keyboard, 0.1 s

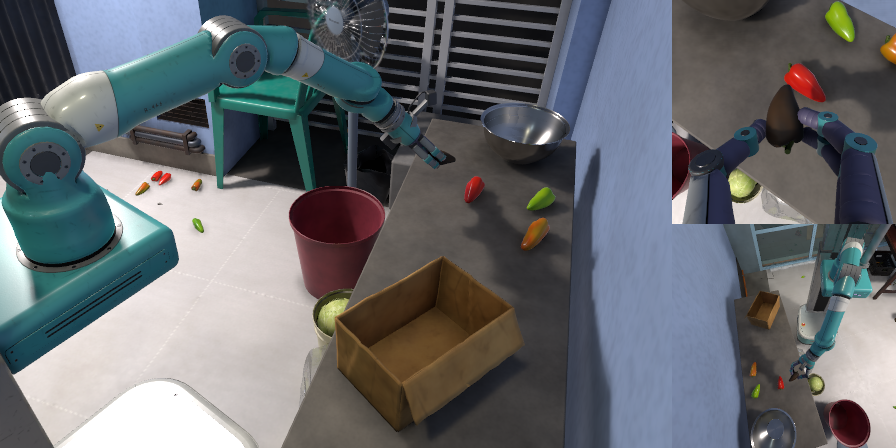R 195 601 978, 69 71 14, 26 -8 -96, 23, tips 0 -19 122, 10 17 123, -10 19 123. Camera 687, 0 62 78, 100 0 0

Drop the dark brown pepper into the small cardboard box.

> a3 r11 s18 e2 j2 x15 thumb 0 1 0 index 0 -1 0
